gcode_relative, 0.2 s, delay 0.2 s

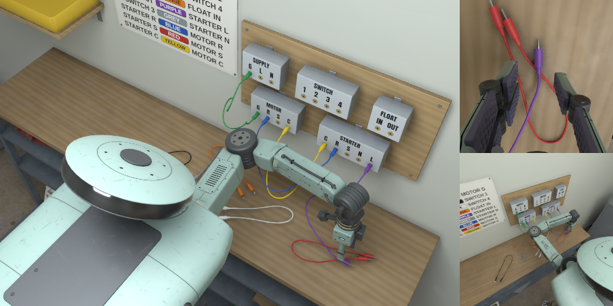R 552 -333 74, 3 -8 -100, -100 -6 -3, 39. Base. Camera -238 -488 1410, 52 37 -77, 56 -83 -1

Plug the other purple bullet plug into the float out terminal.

G91 G1 X-1.2 Y0.2 Z-19.6 A1.0 B-1.8 C0.5 S18.9
